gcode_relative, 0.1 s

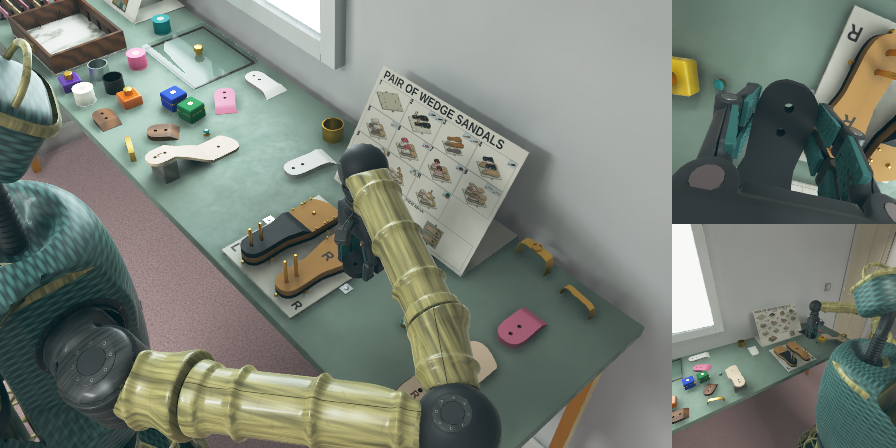R 582 -221 128, 1 -1 -100, -3 100 -1, 57. Base. Camera -60 -898 1138, 46 54 -70, 76 -65 0

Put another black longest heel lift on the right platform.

G91 G1 X-15.9 Y21.1 Z0.3 A0.0 B0.0 C-0.4 S45.9
